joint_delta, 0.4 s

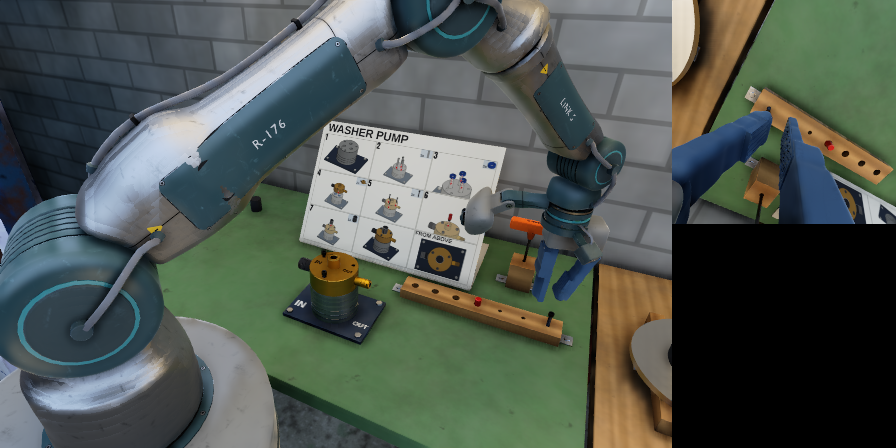R joints 39 52 80 0 48 -52, 536 -408 100, 0 1 -100, -23 97 1, 16. Torso joints 253. Base. Camera -146 -342 601, 77 37 -52, 43 -90 -2

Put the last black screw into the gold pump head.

R507536466495490500500 B500500500
